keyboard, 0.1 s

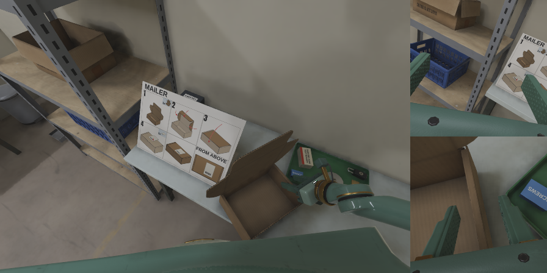R 305 610 244, -30 79 54, 88 1 48, 47. L -506 367 44, 6 10 99, 100 -6 -5, 110. Base. Camera 693, 0 81 59, 100 0 0

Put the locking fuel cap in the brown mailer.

R> d16 r6 w2 e3 z14
